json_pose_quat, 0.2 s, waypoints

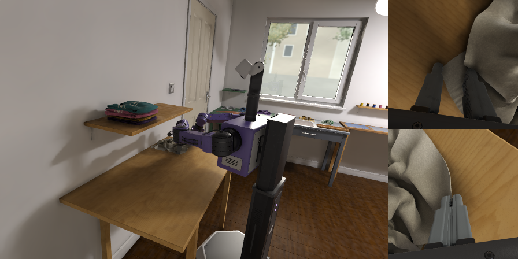R 588 -245 62, 37 -6 -93, -48 -87 -13, 2. L 576 -51 14, 7 5 -100, 63 -77 1, 29. Base. Camera -356 1052 638, 56 -77 -29, -79 -61 7
{"right": {"position": [0.588, -0.245, 0.062], "rotation": [0.018, -0.948, 0.258, -0.188], "gripper": 0.002}, "left": {"position": [0.576, -0.051, 0.014], "rotation": [0.012, -0.941, -0.336, -0.042], "gripper": 0.029}, "base": [0.000, 0.000, 0.000]}

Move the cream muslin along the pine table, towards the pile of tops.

{"right": {"position": [0.589, -0.245, 0.061], "rotation": [0.018, -0.948, 0.258, -0.187], "gripper": 0.000}, "left": {"position": [0.579, -0.054, 0.010], "rotation": [0.012, -0.940, -0.337, -0.041], "gripper": 0.025}}
